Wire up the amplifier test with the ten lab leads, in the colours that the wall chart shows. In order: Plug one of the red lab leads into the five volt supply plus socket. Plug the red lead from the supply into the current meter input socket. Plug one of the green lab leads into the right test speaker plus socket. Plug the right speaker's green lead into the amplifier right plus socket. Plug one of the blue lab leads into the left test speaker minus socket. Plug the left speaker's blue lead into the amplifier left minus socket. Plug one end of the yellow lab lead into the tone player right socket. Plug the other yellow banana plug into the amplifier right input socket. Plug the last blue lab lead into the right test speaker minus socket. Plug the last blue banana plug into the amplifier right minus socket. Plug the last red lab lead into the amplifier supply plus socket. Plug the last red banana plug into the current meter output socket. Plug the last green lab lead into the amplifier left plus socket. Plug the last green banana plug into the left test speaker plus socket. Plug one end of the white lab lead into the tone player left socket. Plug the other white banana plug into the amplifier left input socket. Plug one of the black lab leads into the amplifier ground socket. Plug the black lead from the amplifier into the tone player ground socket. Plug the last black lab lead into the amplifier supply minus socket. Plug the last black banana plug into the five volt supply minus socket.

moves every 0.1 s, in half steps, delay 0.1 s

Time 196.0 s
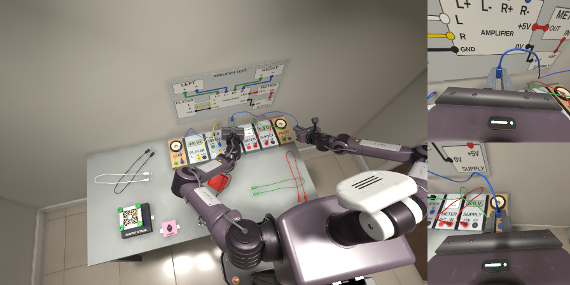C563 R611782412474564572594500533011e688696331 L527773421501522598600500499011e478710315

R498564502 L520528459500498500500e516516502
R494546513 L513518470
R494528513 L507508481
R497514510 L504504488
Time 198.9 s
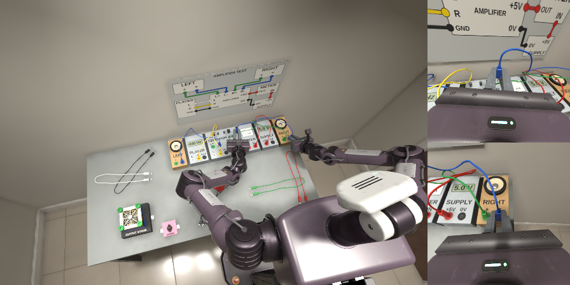C563 R611804412474564573594500533011e679707336 L532781410500522598600500500011e481715315

R500532498
R500538498
R500536498
hold
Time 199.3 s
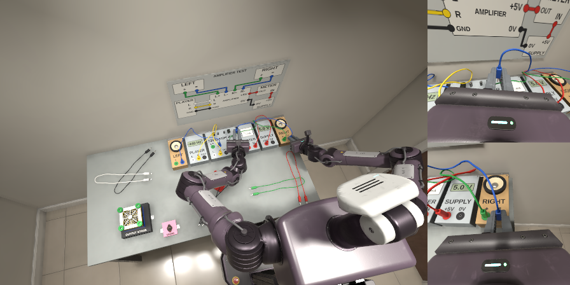C563 R611806413474562574595500533011e678709336 L532781410500522598600500500011e481715315

hold
hold
R501538496
R501542496
R501544496
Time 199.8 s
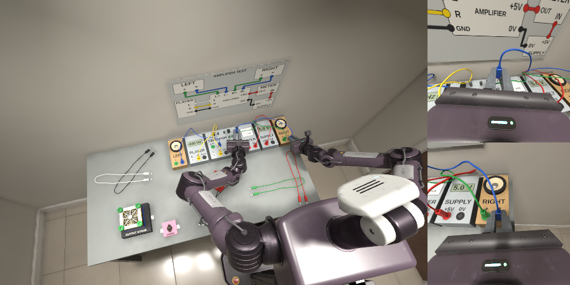C563 R611806413474561575595500532011e677709336 L532781410500522598600500500011e482715315

R501542496
hold
hold
R501520496
